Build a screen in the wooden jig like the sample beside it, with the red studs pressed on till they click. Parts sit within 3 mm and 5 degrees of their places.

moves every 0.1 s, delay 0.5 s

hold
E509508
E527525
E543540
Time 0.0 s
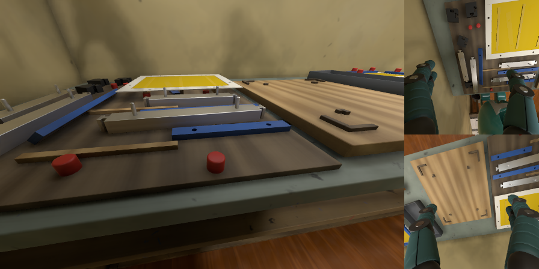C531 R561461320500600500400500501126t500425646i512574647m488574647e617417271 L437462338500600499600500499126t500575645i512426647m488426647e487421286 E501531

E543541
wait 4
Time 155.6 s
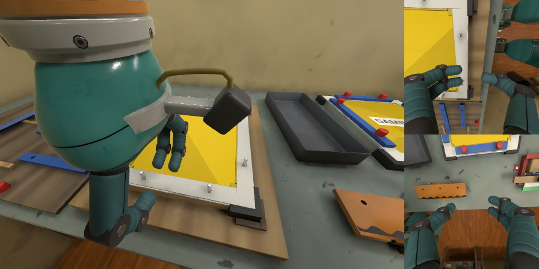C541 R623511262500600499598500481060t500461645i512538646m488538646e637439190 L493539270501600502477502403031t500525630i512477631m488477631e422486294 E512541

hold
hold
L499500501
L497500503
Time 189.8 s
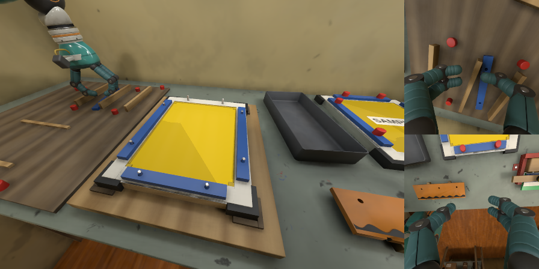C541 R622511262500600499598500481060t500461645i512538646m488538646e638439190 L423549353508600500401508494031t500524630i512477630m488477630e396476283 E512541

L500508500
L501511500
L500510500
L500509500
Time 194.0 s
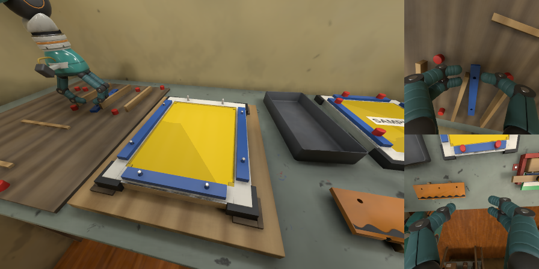C541 R623511262500600499598500481060t500461645i512538646m488538646e638439190 L419551346504600500400504495030t500524630i512477630m488477630e390475278 E512541

L499504500
L499508500
L500511500501500500500
L500510500
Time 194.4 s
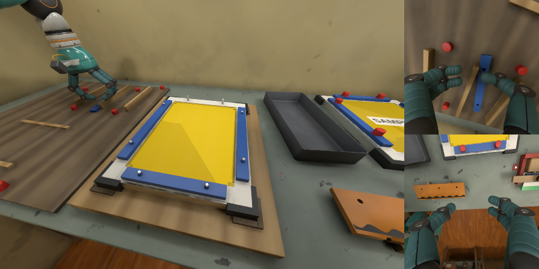C541 R623511262500600499598500481060t500461645i512538646m488538646e638439190 L422551350508600500401508493030t500524630i512477630m488477630e394477282 E512541

L500509500
L499507500
L500505500
L500503500
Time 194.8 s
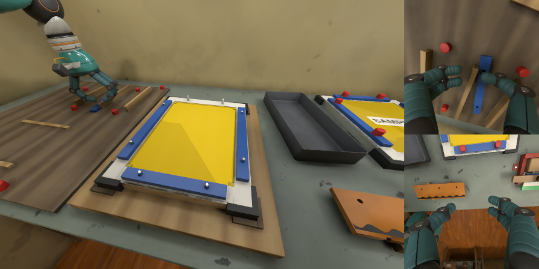C541 R623511262500600499598500481060t500461645i512538646m488538646e638439190 L422553350508600500401508493030t500524630i512477630m488477630e394478282 E512541

hold
hold
L500502498
L500502496t500501501
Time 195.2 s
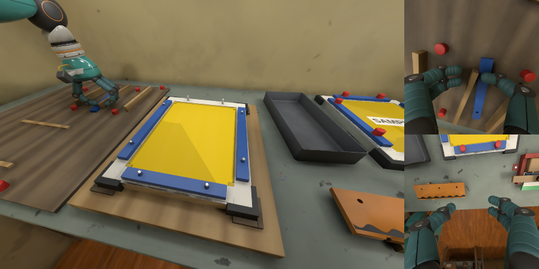C541 R623511262500600499598500481060t500461645i512538646m488538646e638439190 L422557350508600501401508493030t500524630i512477630m488477630e395480281 E512541

L500502490
L501502484t500502501
L501502480
L501502478t500502502
L500502479t500502502
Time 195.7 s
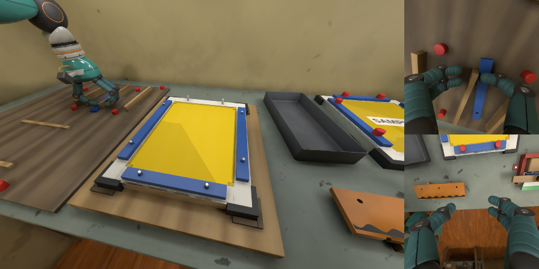C541 R623511262500600499598500481060t500461645i512538646m488538646e638439190 L422557350508600501401508493029t500523629i512477630m488477630e395480281 E512541

L500502480
L501502483
L501499488t500500499
L501499493t500499499
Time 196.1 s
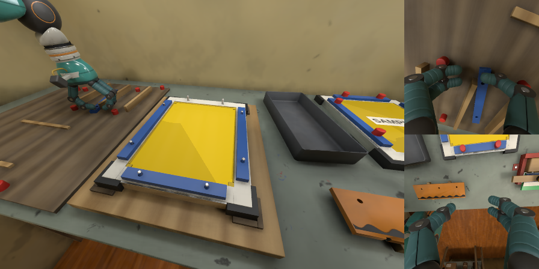C541 R623511262500600499598500481060t500461645i512538646m488538646e638439190 L422557344507600501400508493030t500523628i512477630m488477630e390479278 E512541

L500499497
L500499499
L499497500
L497492503499500501500
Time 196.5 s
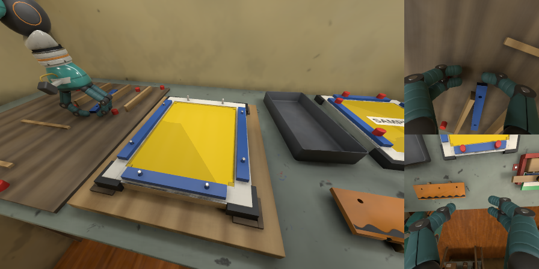C541 R623511262500600499598500481060t500461645i512538646m488538646e638439190 L423558336508600501401508493031t500525630i512477630m488477630e385477273 E512541

L493487507500501502500e502491504
L489488511500501503500
L486491514500502504500
L489496511
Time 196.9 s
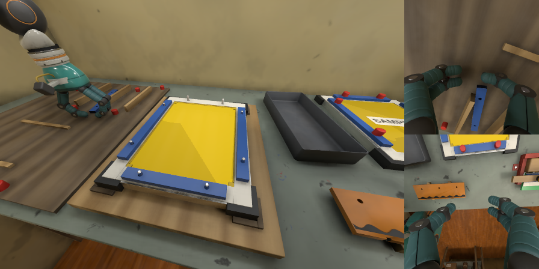C541 R623511262500600499598500481060t500461645i512538646m488538646e638439190 L423557335508600501401508493031t500524629i512477630m488477630e384476272 E512541

L493498507
L497500503500500501500
hold
hold
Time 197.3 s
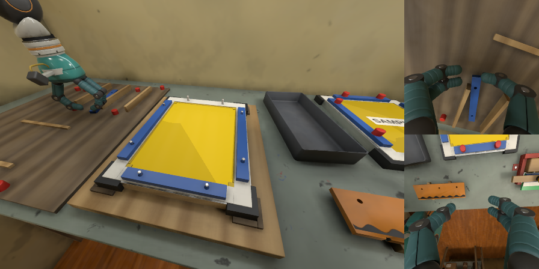C541 R623511262500600499598500481060t500461645i512538646m488538646e638439190 L419553338505600501400505494031t500524629i512477630m488477630e384474273 E512541

hold
L503499504500500499500
L507498510500499498500
L512499516500499497500
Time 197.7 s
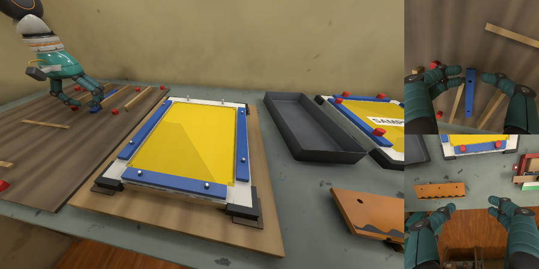C541 R623511262500600499598500481060t500461645i512538646m488538646e638439190 L417552341502600501400502496031t500524629i512477630m488477630e386474275 E512541

L515500519500499497500
L512500516500499497500
L507500510
hold
hold
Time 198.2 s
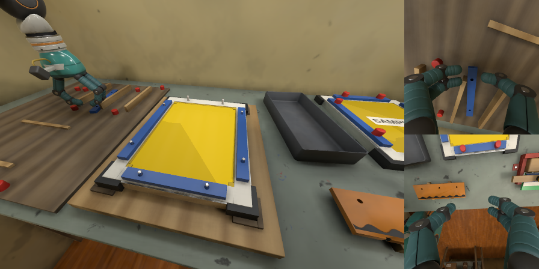C541 R623511262500600499598500481060t500461645i512538646m488538646e638439190 L418551343504600501400504495031t500524629i512477630m488477630e387475276 E512541

hold
L500504500
L499508501500499500500
L499511501
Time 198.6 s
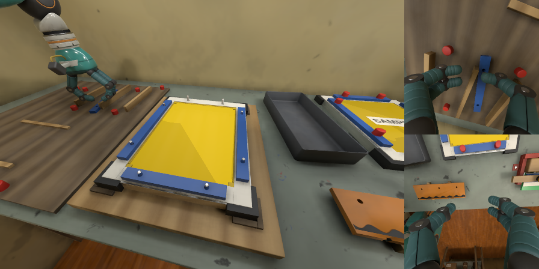C541 R623511262500600499598500481060t500461645i512538646m488538646e638439190 L423551349508600500400508494031t500524629i512477630m488477630e393477281 E512541

L499510501
L500509500
L500507500
L500505500
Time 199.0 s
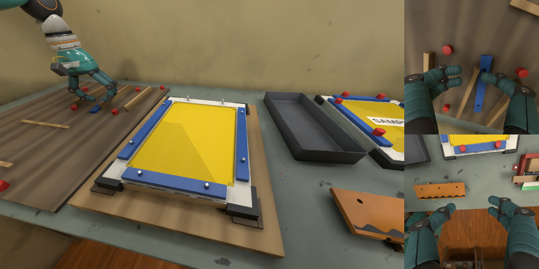C541 R623511262500600499598500481060t500461645i512538646m488538646e638439190 L423552349508600501400508494031t500524629i512477630m488477630e393477281 E512541

L500503500
hold
hold
L501502498t500501501
